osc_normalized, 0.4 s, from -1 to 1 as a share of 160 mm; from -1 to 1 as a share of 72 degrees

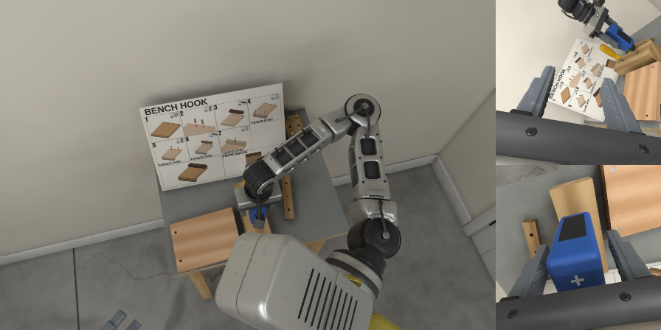R 333 -192 183, 1 1 -100, 65 76 1, 64. L 382 217 322, 0 -100 0, -35 0 -94, 52. Base. Camera 120 143 1253, 26 -36 -90, -81 -58 0

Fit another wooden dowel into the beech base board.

[-0.008, -0.114, 0.439, -0.002, 0.002, 0.035, 0.00, 0.000, 0.000, 0.000, 0.000, 0.000, 0.000, 0.05, 0.000, 0.000, 0.000]
